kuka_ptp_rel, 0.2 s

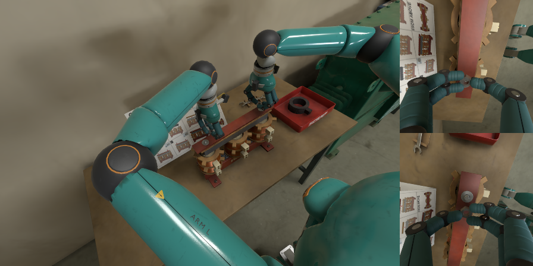R joints 103 52 -66 91 96 -99 -130, 510 -121 257, 1 -2 -100, -97 -23 0, 8, tips 0 -15 129, 12 13 131, -12 7 130. L joints 121 50 -93 88 111 -83 63, 514 94 254, 0 2 -100, -100 -5 0, 9, tips 0 14 129, 12 -12 130, -12 -11 130. Torso joints 451. Base. Camera 153 271 755, 60 -22 -77, -52 -84 -16

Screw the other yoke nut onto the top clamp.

R: PTP_REL {A1 -0.49, A2 1.15, A3 0.63, A4 -0.04, A5 0.05, A6 -0.62, A7 -14.45}
R: GRIP(0.0)
L: PTP_REL {A1 1.25, A2 0.93, A3 -1.96, A4 0.73, A5 0.89, A6 0.92, A7 16.75}
L: GRIP(0.0)
